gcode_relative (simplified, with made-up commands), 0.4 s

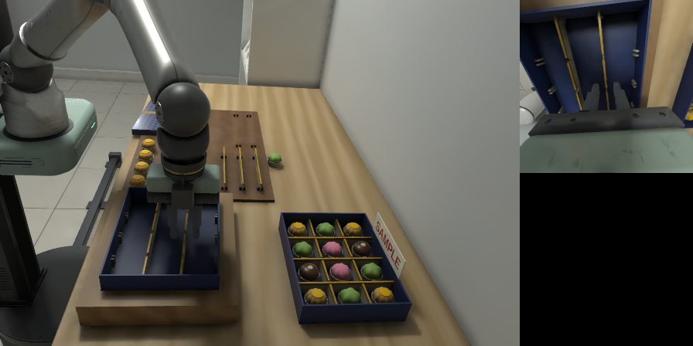R 448 -466 63, 0 0 -100, 100 0 0, 26. Base. Camera 489 -1022 528, 12 84 -52, 99 -9 8

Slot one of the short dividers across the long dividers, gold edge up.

G91 G1 X7.2 Y27.9 Z39.7
